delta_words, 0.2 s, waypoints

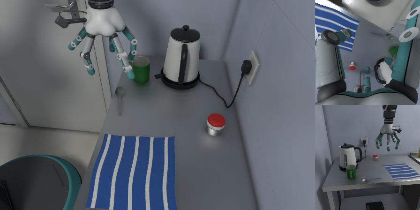R -126 340 525, 0 100 0, 58 0 82, 109, tips 0 -67 147, 113 -37 129, 35 49 147, -35 49 147, -113 -37 129. Camera 608, 2 70 71, 100 -3 0

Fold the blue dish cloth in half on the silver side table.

R left 8 down 21 near 17 cw 19 close 18t500508500i500500500m493491500r507491500l500500500
